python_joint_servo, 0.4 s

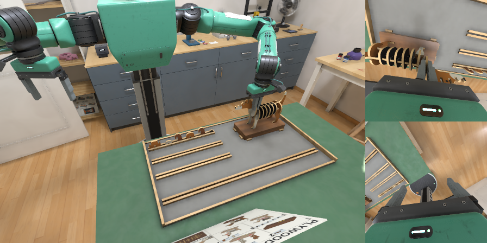R joints 99 74 -82 127 -78 101 -103, 427 -348 391, -1 0 -100, -39 -92 0, 110. L joints 54 76 -66 113 78 -83 37, 479 432 180, -1 0 -100, 1 -100 0, 5. Torso joints 760. Base. Camera 1040 -106 687, -74 23 -64, 32 95 -3
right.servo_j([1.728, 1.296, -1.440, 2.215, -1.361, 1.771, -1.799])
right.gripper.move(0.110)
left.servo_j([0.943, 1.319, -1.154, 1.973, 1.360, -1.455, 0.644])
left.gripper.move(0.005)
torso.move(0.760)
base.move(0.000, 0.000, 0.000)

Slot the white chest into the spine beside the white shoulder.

left.servo_j([0.930, 1.313, -1.160, 1.965, 1.347, -1.439, 0.644])
left.gripper.move(0.000)
